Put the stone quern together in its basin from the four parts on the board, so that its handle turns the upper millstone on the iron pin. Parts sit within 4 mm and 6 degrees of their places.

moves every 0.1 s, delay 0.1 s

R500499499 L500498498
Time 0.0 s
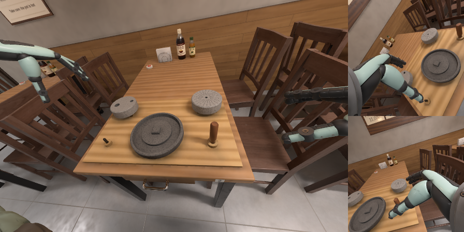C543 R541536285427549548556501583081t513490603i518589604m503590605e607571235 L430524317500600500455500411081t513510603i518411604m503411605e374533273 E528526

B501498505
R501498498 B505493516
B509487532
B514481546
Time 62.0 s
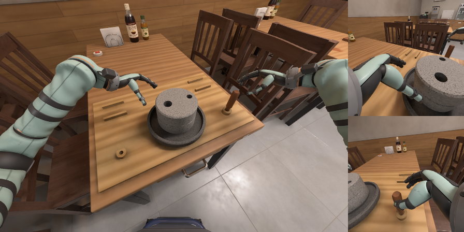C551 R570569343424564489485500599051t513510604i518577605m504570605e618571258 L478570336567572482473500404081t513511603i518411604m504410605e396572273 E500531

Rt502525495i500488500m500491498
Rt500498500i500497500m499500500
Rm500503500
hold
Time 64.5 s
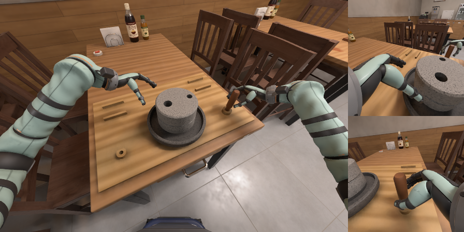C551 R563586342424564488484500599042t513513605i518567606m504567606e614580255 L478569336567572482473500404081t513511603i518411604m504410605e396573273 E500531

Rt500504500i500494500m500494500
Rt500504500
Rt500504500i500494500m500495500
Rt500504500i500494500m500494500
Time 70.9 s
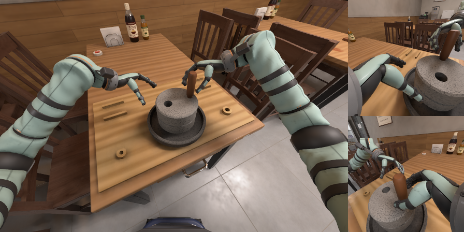C551 R515560334444565448433502574048t512509605i518569606m504569605e590565284 L478569335567572482473500404081t513511603i518411604m504410605e396573273 E500531

R503495501t500496500i500504500m500504500 L497496498
R508489506t500491500i500509500m500509500 L491492496
R516483511 L484487494
R525477514 L478482492
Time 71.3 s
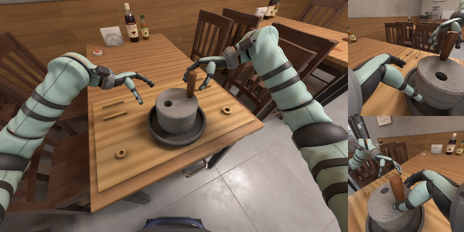C551 R518557336444564447433502574059t512504605i518576606m504575606e590563284 L475567335567572482473500404081t513511603i518411604m504410605e395572272 E500531

R533479509t500496500i500503500m500503500 L475480491
R538487498t500492500i500508500m500508500 L475480491
R536494492t500489499i500510499m500511500 L478483493
R528497492 L483486494
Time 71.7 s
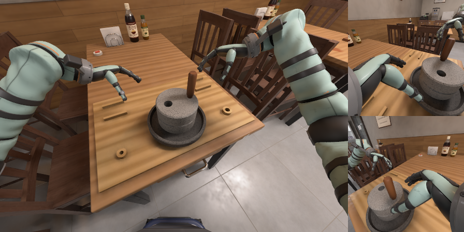C551 R533550338444565448433502574075t512496605i518583606m504583606e595557284 L464559332567572482473501404081t513511603i518411604m504410605e388566268 E500531

R517498494 L490491496
L496495498
R501499498 L499498499
hold
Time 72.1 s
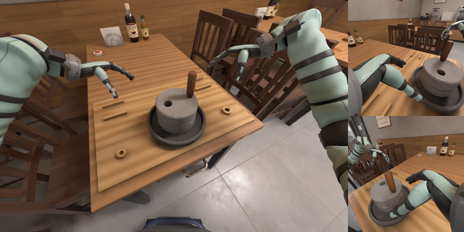C551 R539550337444565448433502574081t512490603i518587605m504590606e600557281 L460557331567572482473501404081t513511603i518411604m504410605e385564266 E500531

hold
hold
hold
hold
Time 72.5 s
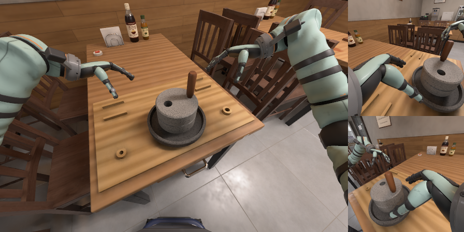C551 R539550336444565448433502574081t512489603i518587605m504590606e600557281 L460557331567572482473500404081t513511603i518411604m504410605e385563266 E500531

hold
hold
hold
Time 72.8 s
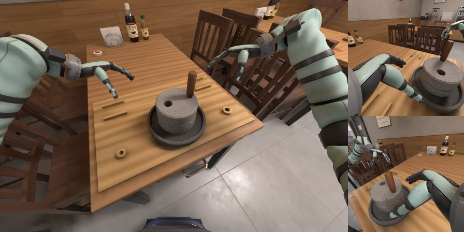C551 R539550336444565448433502574081t512489603i518587605m504590606e600557281 L460557331567572482473500404081t513511603i518411604m504410605e385563266 E500531

hold
hold
hold
hold
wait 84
done
